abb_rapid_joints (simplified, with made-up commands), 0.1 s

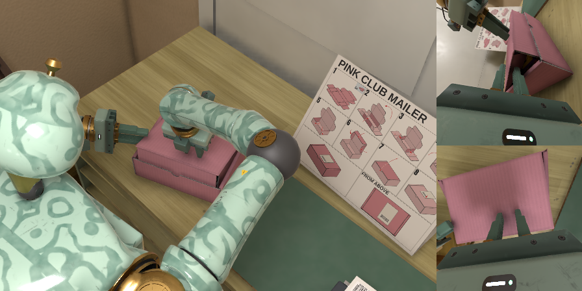R joints 104 3 -112 89 109 -76 95, 468 48 123, 21 6 -98, 25 -97 0, 26. L joints -4 20 8 112 112 -70 -130, 436 188 105, 55 -82 -14, -21 2 -98, 17. Torso joints 384. Base. Camera -123 -482 1118, 50 38 -78, 61 -79 0
T_ROB_R: MoveAbsJ [104.5,2.5,-112.0,89.1,109.1,-76.3,94.9], v10, fine, tool0;
T_ROB_R: g_MoveTo 25.7;
T_ROB_L: MoveAbsJ [-3.9,19.6,7.7,111.5,112.2,-69.7,-130.3], v10, fine, tool0;
T_ROB_L: g_MoveTo 17.2;
Set_torso [383.7];
Set_base [0.0,0.0,0.0];

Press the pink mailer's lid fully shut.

T_ROB_R: MoveAbsJ [103.5,2.4,-112.6,89.2,107.8,-75.6,95.2], v50, fine, tool0;
T_ROB_L: MoveAbsJ [-4.2,23.6,10.6,112.2,116.9,-71.0,-128.6], v200, fine, tool0;
T_ROB_L: g_MoveTo 17.1;
Set_base [0.0,0.2,0.0];
